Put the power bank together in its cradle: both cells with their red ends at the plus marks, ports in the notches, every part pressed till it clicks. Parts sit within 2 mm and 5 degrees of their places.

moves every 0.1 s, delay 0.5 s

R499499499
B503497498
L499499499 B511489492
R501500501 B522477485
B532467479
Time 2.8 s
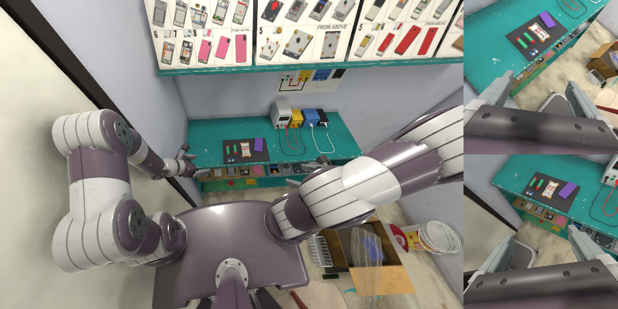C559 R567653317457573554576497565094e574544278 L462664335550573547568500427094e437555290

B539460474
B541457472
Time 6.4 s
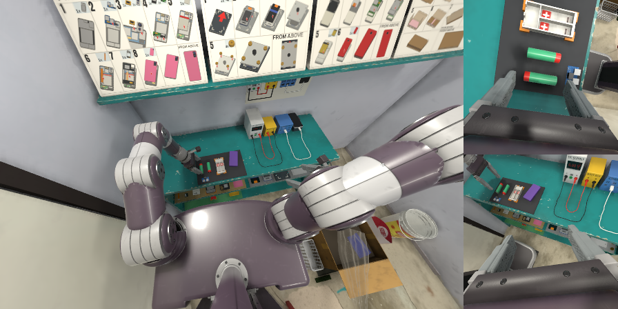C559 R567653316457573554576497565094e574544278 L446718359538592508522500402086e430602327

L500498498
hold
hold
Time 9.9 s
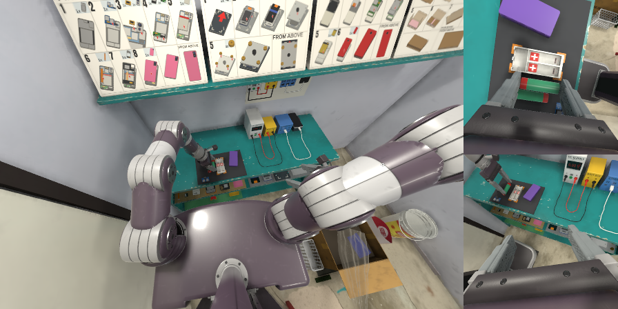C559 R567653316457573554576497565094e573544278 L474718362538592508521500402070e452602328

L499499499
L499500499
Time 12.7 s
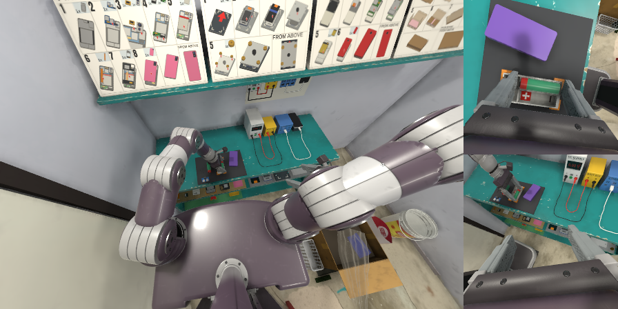C559 R567653316457573554576497565094e573544278 L483725364540591508521500402080e457610328

L462493495500500500500
L454497495
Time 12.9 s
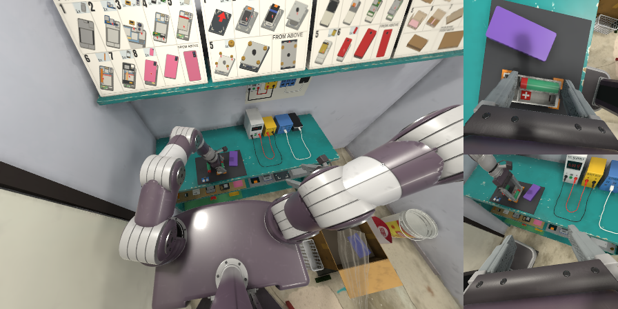C559 R567653316457573554576497565094e573544278 L483723364540591508521500402080e456608328

L452502494
L455504494500500501500
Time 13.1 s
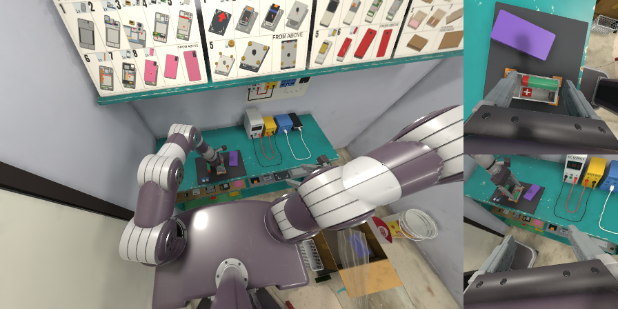C559 R567653316457573554576497565094e573544278 L480719363539592509521500402087e455604328

L466505495
L479504497
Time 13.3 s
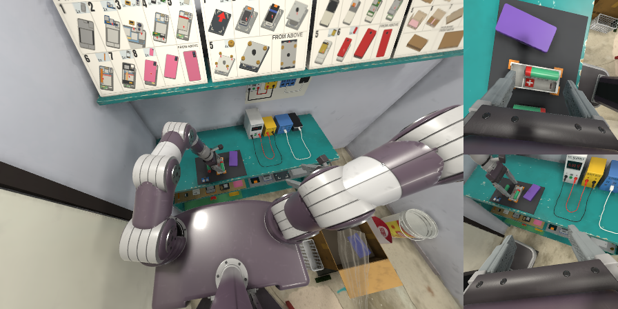C559 R567653316457573554576497565094e573544278 L473718363539591509521500402087e449602328

L491502498
L497500499
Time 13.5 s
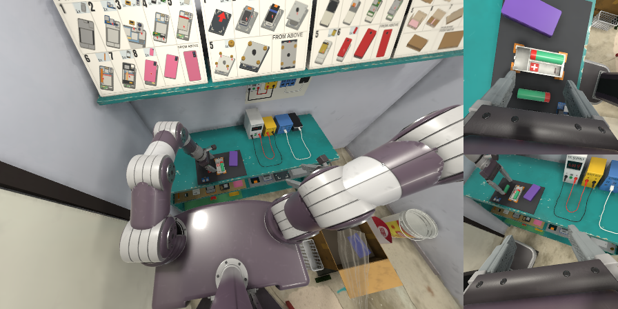C559 R567653316457573554576497565094e574544278 L463718362540591509521500402087e442602328

hold
hold
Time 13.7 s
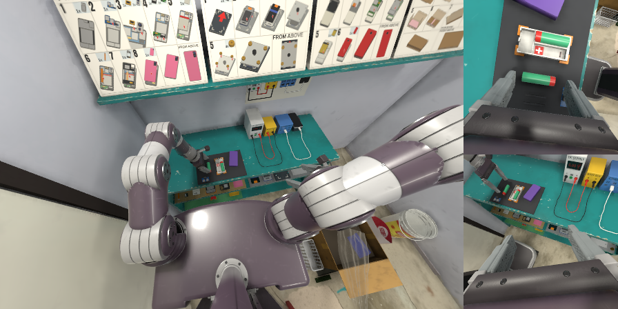C559 R567653316457573554576497565094e574544278 L456719361539592509521500402087e437603327

L501503499500500500496
L503507500
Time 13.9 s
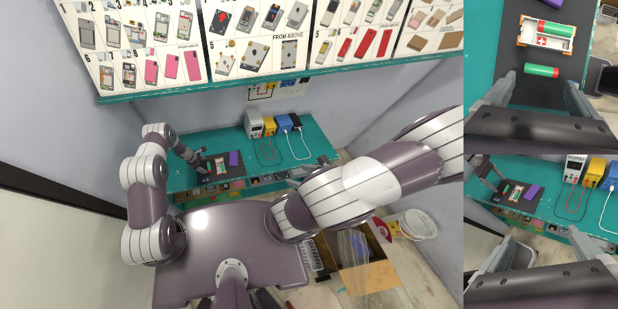C559 R567653316457573554576497565094e574544278 L454720360539592509521500402087e436604327

L505511500
L505513500
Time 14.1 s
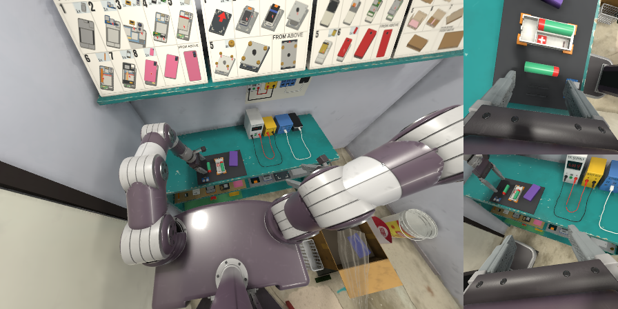C559 R567653316457573554576497565094e573544278 L453720361539592509521500402087e435604327

L505512501500499500500
L504510500
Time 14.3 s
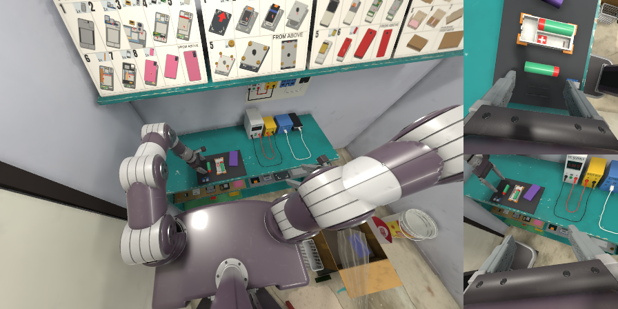C559 R567653316457573554576497565094e574544278 L453720361539592509521500402083e436604327

L503507499
L501503499500500500460
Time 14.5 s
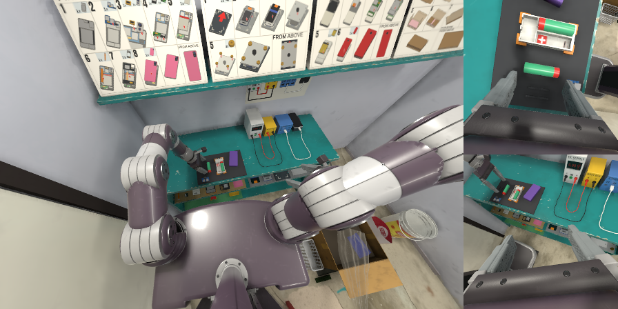C559 R567653316457573554576497565094e574544278 L455723361539592508521500402083e436606328

L500501500500500500460
L500500500500500500460
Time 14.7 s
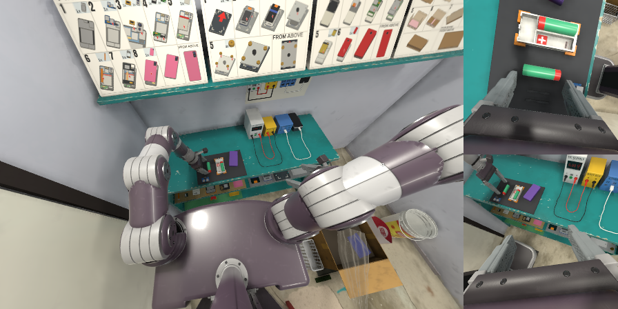C559 R567653316457573554576497565094e574544278 L456725361539592508522500402083e437609328

L500500499501500500490
L500499499500500500490
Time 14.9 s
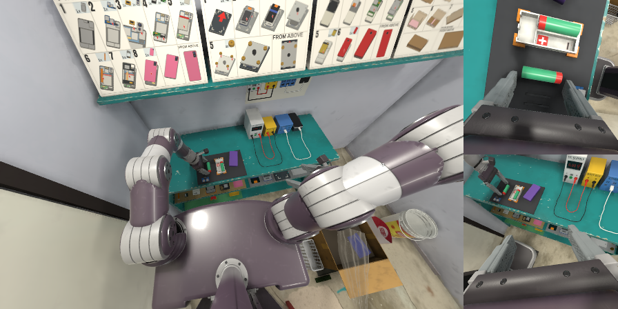C559 R567653316457573554576497565094e574544278 L456727361539592508522500402083e438611328

L500497499500500500490
L500493499
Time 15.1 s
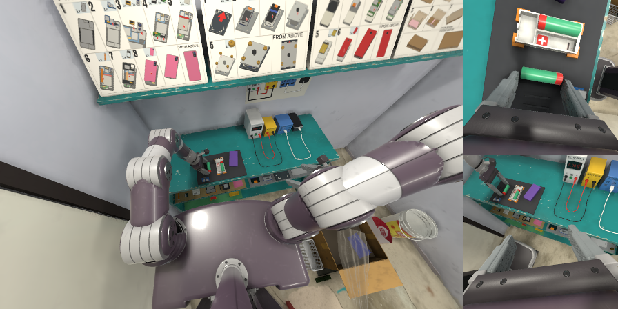C559 R567653316457573554576497565094e574544278 L457727361539592508522499402070e438611328

L500486499501502500500
L501482499502505500500
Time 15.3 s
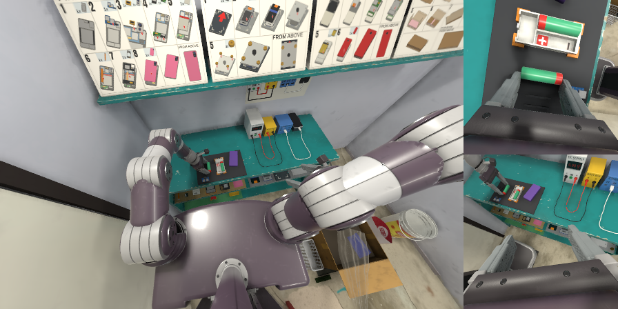C559 R567653317457573554576497565094e574544278 L457727361539592509522500402070e438611328

L503483499506514501500
L506486500510525502500
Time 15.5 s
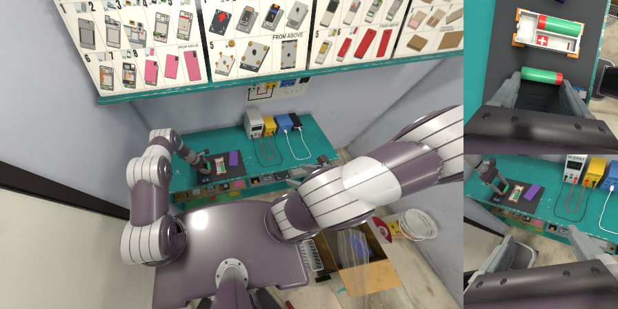C559 R567653316457573554576497565094e574544278 L457727361539592508522499402070e438611328

L509490500515537503500
L511493500519546504500
